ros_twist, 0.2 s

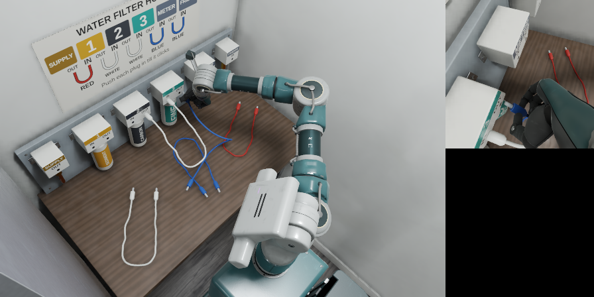R 654 -304 957, 45 45 -77, -1 -86 -51, 2, tips 19 34 105, 18 57 107, 6 45 63, -10 43 55, -22 42 51. Base. Camera 29 258 1916, 34 -45 -83, -71 -70 9

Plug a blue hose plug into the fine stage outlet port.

twist: {linear: {x: -0.015, y: 0.000, z: 0.002}, angular: {x: 0.00, y: 0.00, z: 0.00}}
gripper: {position: 0.000}
thumb: {thumb_x: -0.002, thumb_y: -0.038, thumb_z: 0.021}
index: {index_x: -0.007, index_y: 0.032, index_z: 0.022}
middle: {middle_x: 0.000, middle_y: 0.006, middle_z: -0.003}
ring: {ring_x: 0.000, ring_y: 0.000, ring_z: 0.000}
little: {little_x: -0.002, little_y: 0.003, little_z: -0.005}
cmd_vel: {linear: {x: 0.000, y: 0.000}, angular: {z: 0.00}}
